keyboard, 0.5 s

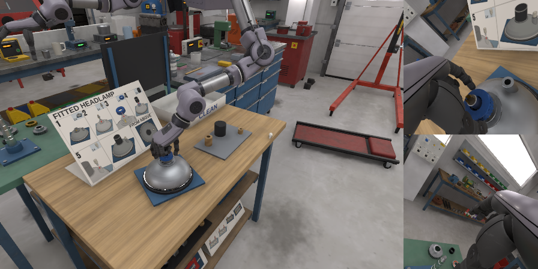R -680 208 891, -39 90 -18, -83 -43 -36, 96, tips 15 -12 123, 26 105 124, 5 106 125, -16 106 122, -40 102 103. L -134 527 690, 1 100 1, 94 -1 34, 36, tips 15 -11 124, 24 -82 126, 5 -44 74, -11 -40 66, -27 -38 60. Base. Camera 649, 0 54 84, 100 1 0

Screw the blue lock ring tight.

L> d4 r1 w2 q52
